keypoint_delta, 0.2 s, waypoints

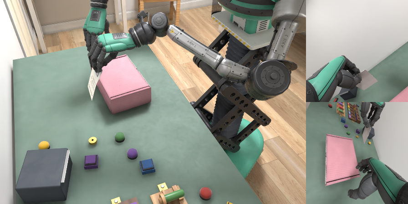R -187 545 909, 4 99 16, -24 17 -96, 70, tips 15 5 124, 21 89 125, 4 89 125, -13 89 122, -27 88 109. L -169 477 684, -51 85 -14, 82 53 22, 0, tips 15 -39 123, 21 -50 125, 4 -50 124, -12 -48 121, -27 -49 109. Base. Camera 1482, 0 68 74, 100 0 0

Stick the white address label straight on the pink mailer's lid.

R497498498501499505499500496t500500500i500500500m500500500r500500500l499504499 L543503539497496482499495477t500492497i500505498m500503499 B500500500
